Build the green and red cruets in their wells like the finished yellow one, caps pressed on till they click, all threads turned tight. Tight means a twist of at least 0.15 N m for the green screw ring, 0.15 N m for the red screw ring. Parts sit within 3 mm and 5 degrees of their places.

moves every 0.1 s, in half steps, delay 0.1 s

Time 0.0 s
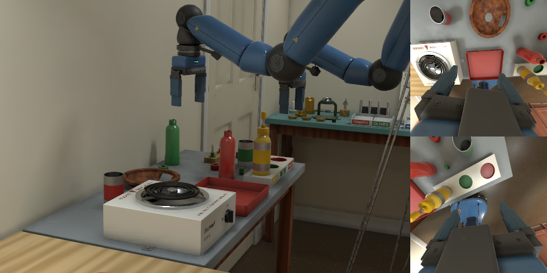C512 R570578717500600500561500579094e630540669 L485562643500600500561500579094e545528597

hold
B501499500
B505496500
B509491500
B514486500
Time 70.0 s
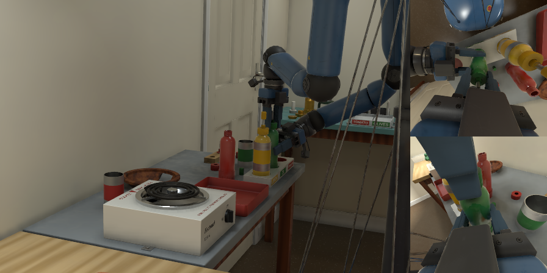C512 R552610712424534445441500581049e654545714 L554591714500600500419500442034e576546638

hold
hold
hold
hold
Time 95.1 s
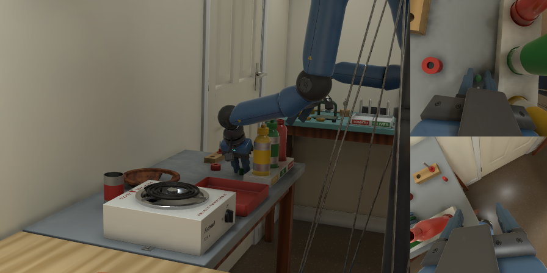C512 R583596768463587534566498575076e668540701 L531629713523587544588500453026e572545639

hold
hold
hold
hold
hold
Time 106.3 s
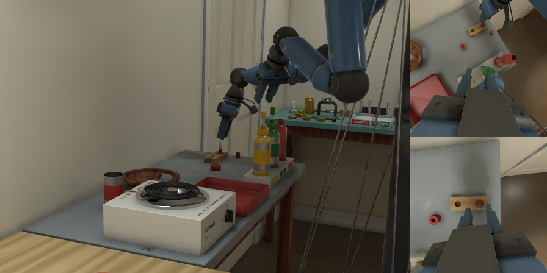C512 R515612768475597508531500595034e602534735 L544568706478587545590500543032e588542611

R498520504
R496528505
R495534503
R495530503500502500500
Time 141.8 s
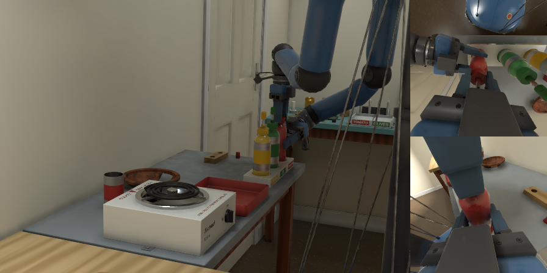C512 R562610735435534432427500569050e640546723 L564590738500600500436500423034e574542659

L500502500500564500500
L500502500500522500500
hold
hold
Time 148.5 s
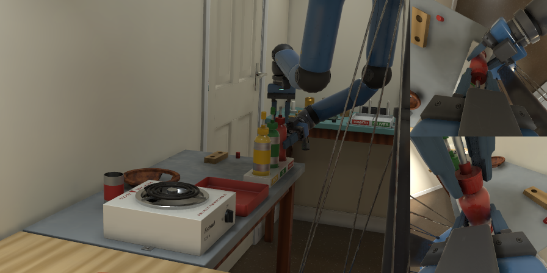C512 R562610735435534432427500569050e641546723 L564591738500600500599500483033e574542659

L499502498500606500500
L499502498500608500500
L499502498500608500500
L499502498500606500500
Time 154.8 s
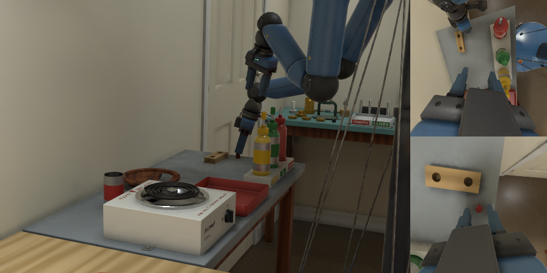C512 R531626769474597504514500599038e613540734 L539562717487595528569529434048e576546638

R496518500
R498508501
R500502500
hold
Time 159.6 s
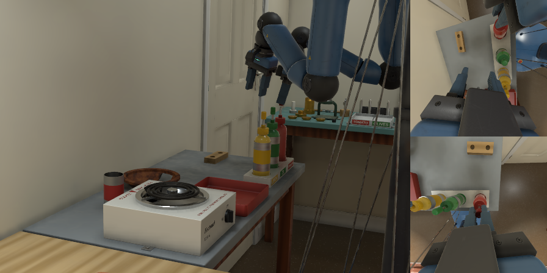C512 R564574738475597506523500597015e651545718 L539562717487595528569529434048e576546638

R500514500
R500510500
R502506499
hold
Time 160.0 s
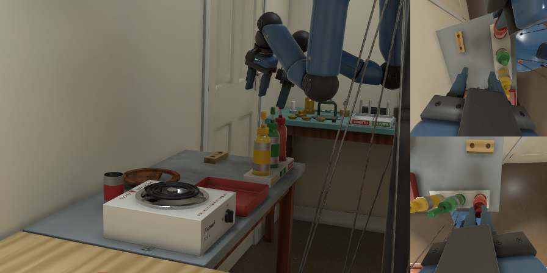C512 R564577738475597506523500597015e652545718 L539562717487595528569529434048e576546638

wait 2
R500504500
R500508500
R502514499
R502520499
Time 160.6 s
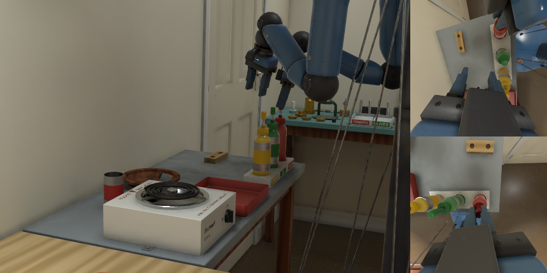C512 R564578738475597506523500597015e653545718 L539562717487595528569529434048e576546638

R502526499
R503530501
hold
R504528500498500497500
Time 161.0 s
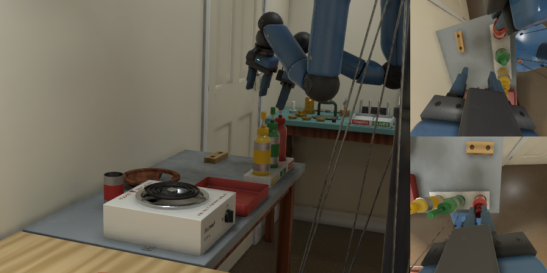C512 R563578738473596506523500597015e653545717 L540562717487595528569529434048e576545638

hold
hold
R503516498
R503506498
R503498501
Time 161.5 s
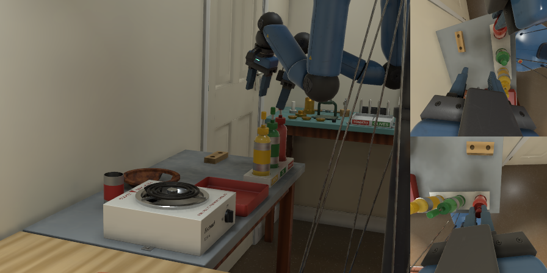C512 R564578738473596506523500597015e654545717 L540562717487595528569529434048e576546638

R501490502
R500488500
hold
hold
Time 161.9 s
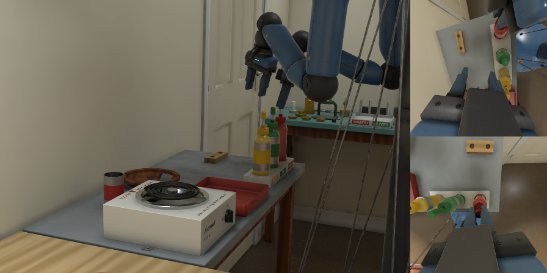C512 R564577738475597506523500597015e653545717 L539562718487595528569529433048e576546638

R502496499
hold
hold
R500504500
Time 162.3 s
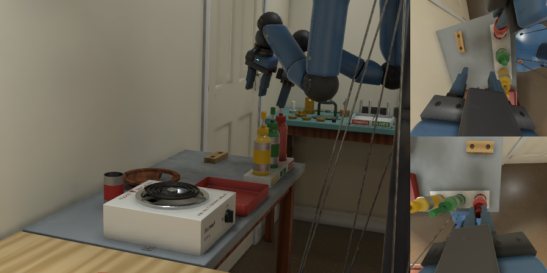C512 R564577738474597506523500597015e653545717 L539562717487595528569529434048e576546638

R500506500
R502506499
R502506499500500500517
hold
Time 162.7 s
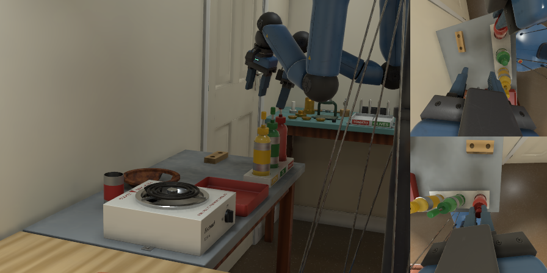C512 R564578738475597506523500597015e653545717 L539562717487595528569529434048e576546638

hold
hold
hold
hold
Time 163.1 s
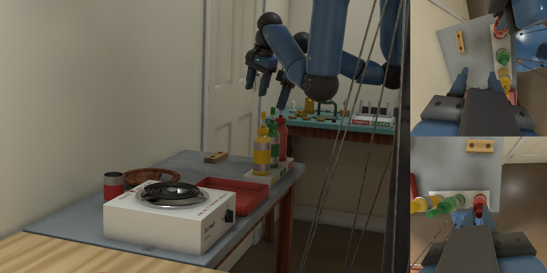C512 R564578738475597506523500597027e653545717 L539562717487595528569529434048e576546638

hold
hold
R502490499 L493504492502492499500
R505480497 L481508483505484497505
R510464497 L465514467509470495500
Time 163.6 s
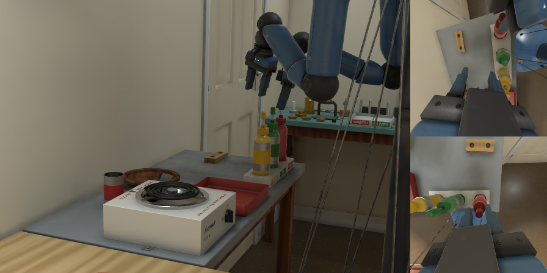C512 R564578738475597506523500597032e653545717 L539562717487595528571529435048e576546637

R512456497 L452520454509456492510
R510462497 L441526444511448491500
R506474499 L434528439513444490510
R502486499 L433530437513442490500
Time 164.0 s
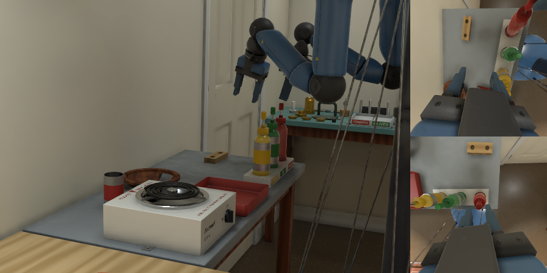C512 R566570737475597506523500597032e652545718 L529567708483594531588528461058e580546631

R500496500 L434530439513442490505
L432530440514440492500
L431530438513440495504
L430530437515442498500
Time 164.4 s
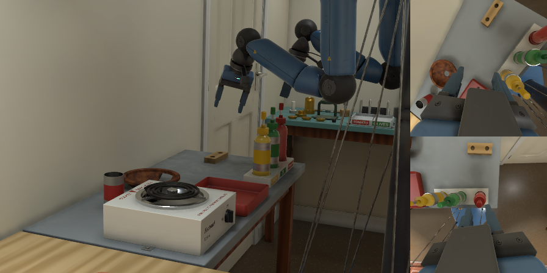C512 R567568737475597506523500597032e652545718 L514573694477592532597522506067e586545627

L430528437515442503505
L429528435515440505500
L429528435515440505504
L429528435515440505500
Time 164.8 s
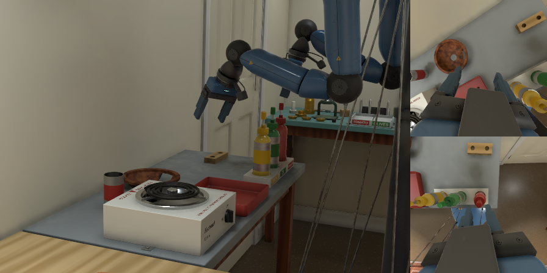C512 R567568737475597506523500597032e652545718 L498580680463588529584519550076e590545628

L429528435515440505504
L429528435515442505500
L431528434514442508500
L430528432512440512500
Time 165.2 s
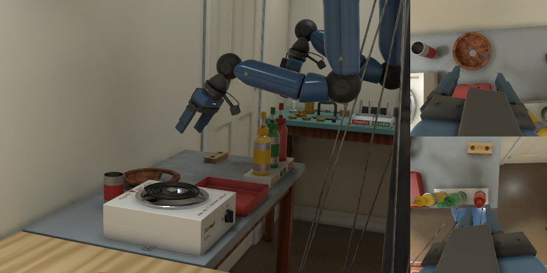C512 R567568737475597506523500597032e652545718 L483586666449584520553512584084e589545631

L429528430506440515500
L429526430505442516500
L432526431505442516500
L435524434506440518500
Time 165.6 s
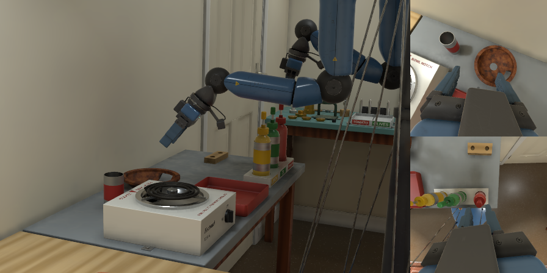C512 R567568737475597506523500597032e652545718 L468593650437578500510509599084e583546633

L441522440506442518500
L448520447505446516500
L452520454504452514500
L451526459502470508500
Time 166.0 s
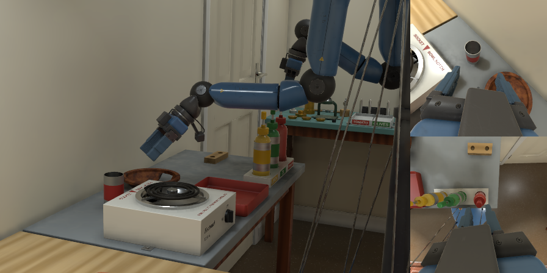C512 R566568737475597506523500597032e652545718 L455598636434571475467502594084e571545635

L451532464
L461528474
L476522486
hold
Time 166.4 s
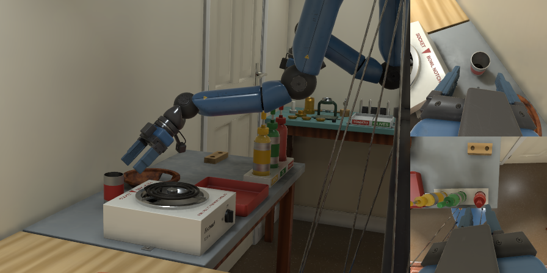C512 R566568737475597506523500597032e652545718 L445605629435569467454500589084e559544637

L498502501
hold
hold
L494504497
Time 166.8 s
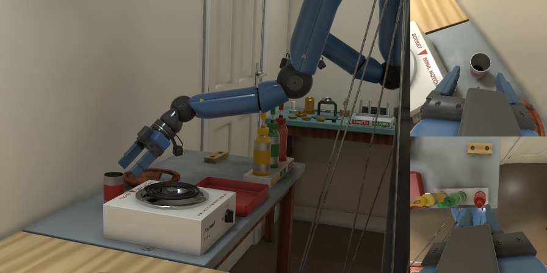C512 R567568737475597506523500597032e652545718 L444606628435569467454500589084e558543637

L487512494
L478522490
L470530485
L468532484
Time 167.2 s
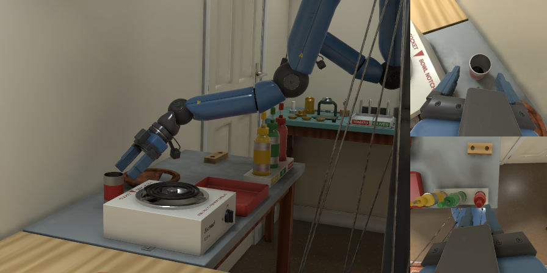C512 R567568737475597506523500597032e652545718 L441609627435569467455500589084e554542637

L469530486
L477524488
L486514492
L494506497
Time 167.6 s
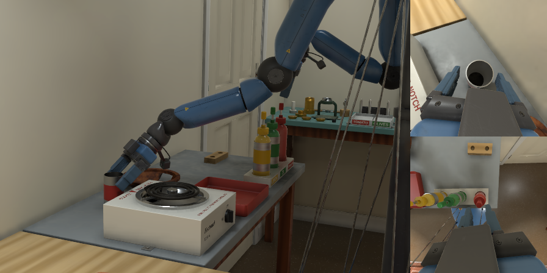C512 R566568737475597506523500597032e652545718 L434616624435569467454500589084e543539637

hold
hold
L502500499500500500467
hold
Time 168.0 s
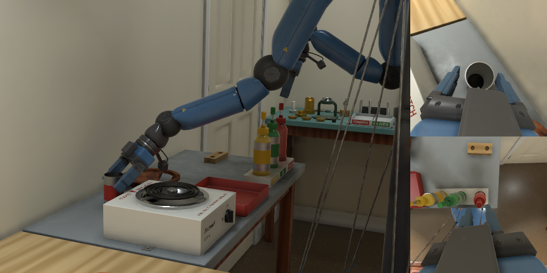C512 R567568737475597506523500597032e652545718 L433617623435569467455500589084e541538637

L500500500
hold
hold
hold
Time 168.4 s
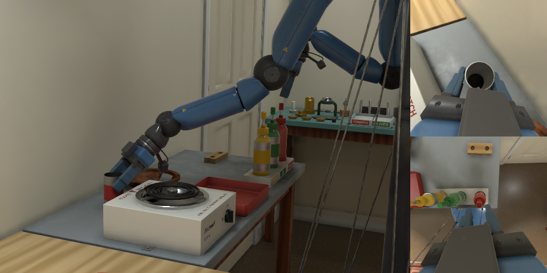C512 R566568737475597506523500597032e652545718 L433617623435569467454500589058e541538637

L500498500
L500490500
L500480500501500502490
L500466500
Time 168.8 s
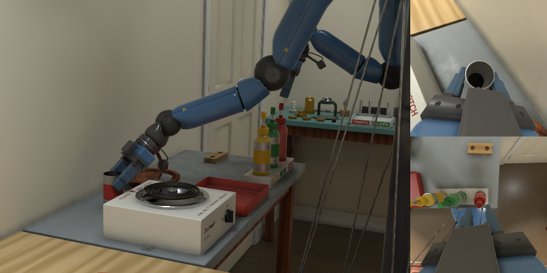C512 R566568737475597506523500597032e652545718 L433616623435569467454500589057e542538637

L502456499
L502462499
L500474500
L500488500
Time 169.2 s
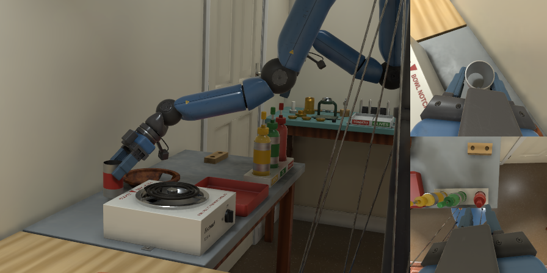C512 R567568737475597506523500597032e652545718 L434608623435568467455499589057e546540636

hold
hold
L500498500
hold
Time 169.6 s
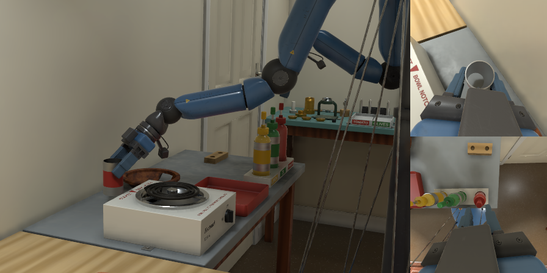C512 R566568737475597506523500597032e652545718 L433607623435568467455499589057e547540636

hold
hold
L505492509500502500500
L510484522500504500500
L523470540498508501500
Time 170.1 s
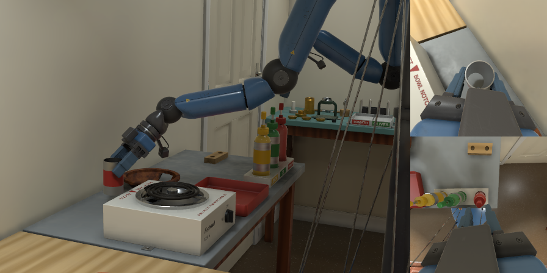C512 R566568737475597506523500597032e652545718 L434606624435568468455499589057e548541636

L534458554500512500500
L540448567500516500500
L541444573500516500500
L542448571500514500500
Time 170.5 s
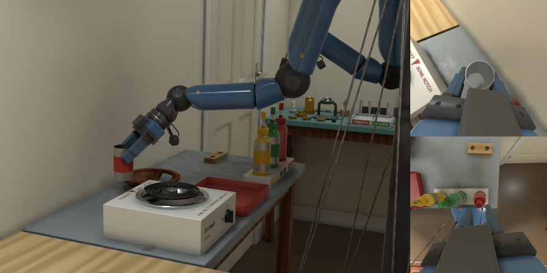C512 R566568737475597506523500597032e652545718 L439599633433568472461499592057e558543637

L537454562500514500500
L524468544500510500500
L514480527500506500500
L505490513
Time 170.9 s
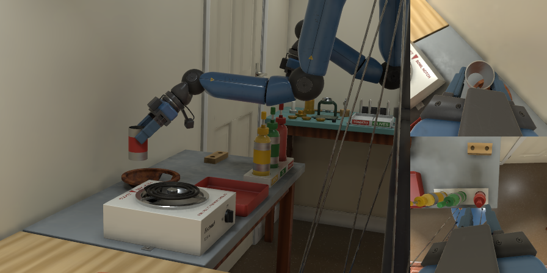C512 R567568737475597506523500597032e652545718 L448588648430568480472500596057e566545637

L502498503
hold
hold
B497499500
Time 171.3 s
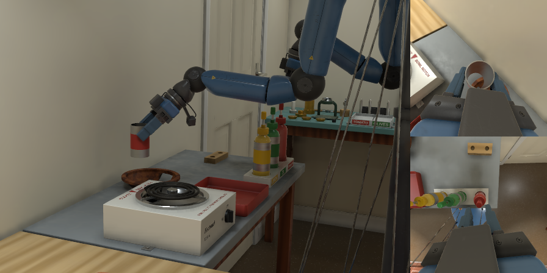C512 R566568737475597506523500597032e652545718 L449587650430568481473500596057e567545637

B487497500
B473493500
B460489500
B450487500
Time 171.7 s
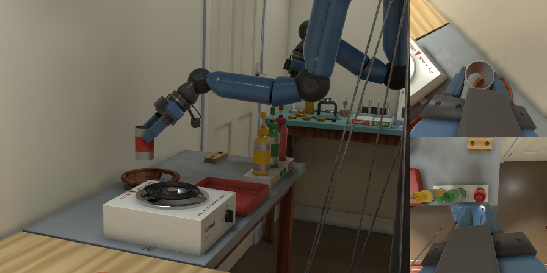C512 R572569735476597505523500597032e657545715 L454588648430569480473500596057e572545635

B444486500
B442485500
B445485500
B451487500
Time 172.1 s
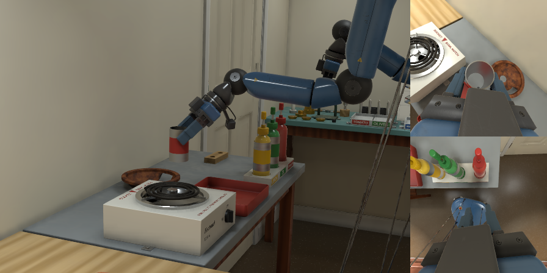C512 R598568724474596506523500597032e680545706 L481586637429568481473500596057e594545626

B461490500
B472493500
B486496500
hold
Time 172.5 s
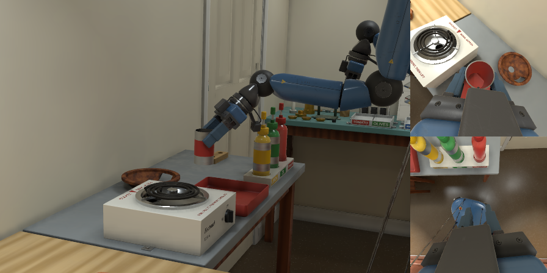C512 R614568717474596506523500597032e697545699 L496586630429568481473500596057e612545618

hold
hold
hold
hold
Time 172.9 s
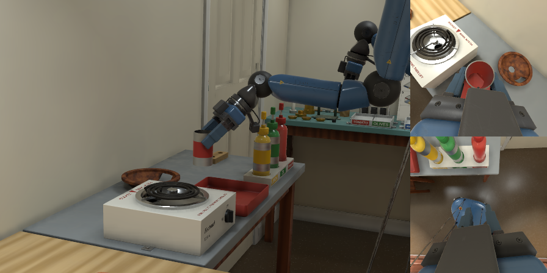C512 R612568718475597506523500597032e698545699 L494587631430568480473500596057e612545618

hold
hold
hold
hold
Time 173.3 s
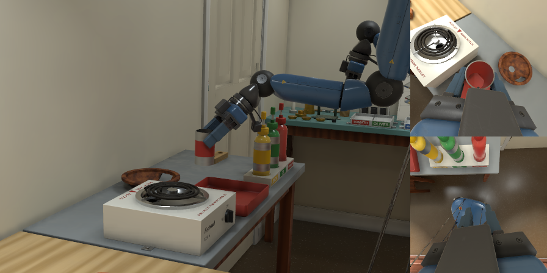C512 R613568718475597506523500597032e698545699 L496586631430568481473500596057e613545618

hold
R506500503500502500500 L504490507500502500500
R522498506500504500500 L512476516500506500500
R541498511500510500500 L523456531500510500500
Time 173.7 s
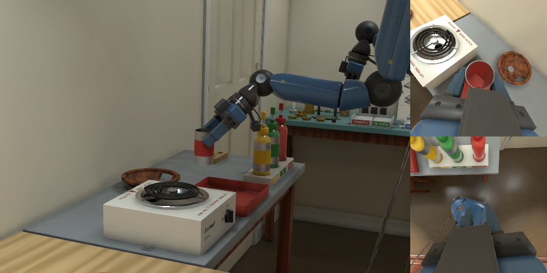C512 R613568718475597506524500597032e699545698 L495586632430568481474500597057e613545618

R556500516500514500500 L532440546500514500500
R561500520500514500500 L536428558500518500500
R558500519500514500500 L537422562500520500500
R541500515500510500500 L536420565500520500500
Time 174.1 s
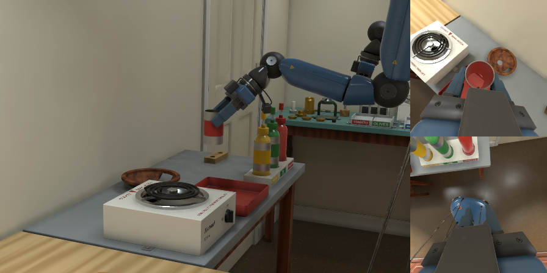C512 R625568722475597508533501594032e708544695 L503572642428568490486500599057e617545618

R524500509500506500500 L538422564500520500500
R511500503 L539424565500520500500
L540426567500520500500
L544432574500520500500
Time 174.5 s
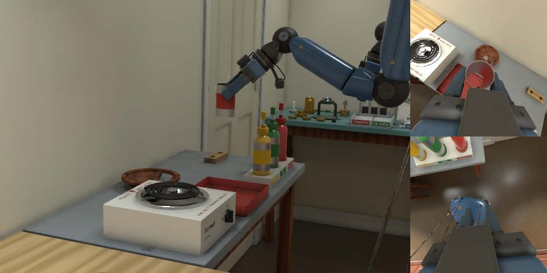C512 R630568723476597509537501593032e713542691 L511555657427568500501500600057e618545618

L547440579500522500500
L552452585500522500500
L555466589500522500500
L557480592500520500500
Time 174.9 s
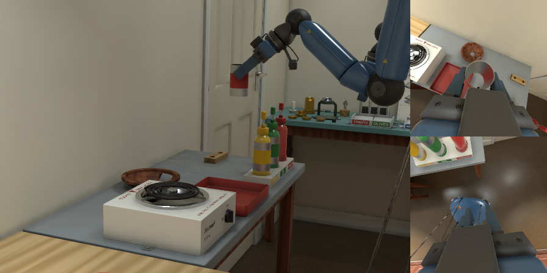C512 R630568724476597509537501593032e713542691 L522543674428568512517500599057e615545622

L558492594502520499500
L559500593502520499500
L559506593500520500500
L559512593500522500500
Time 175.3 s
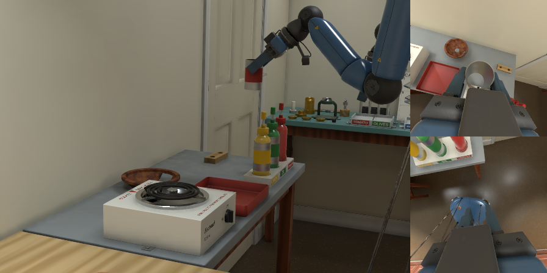C512 R630568723476597509537501593032e713542691 L535542695431568523531500595057e615545626

L559518593500522500500
L558524591502520499500
L557528589502520499500
L556532588500520500500
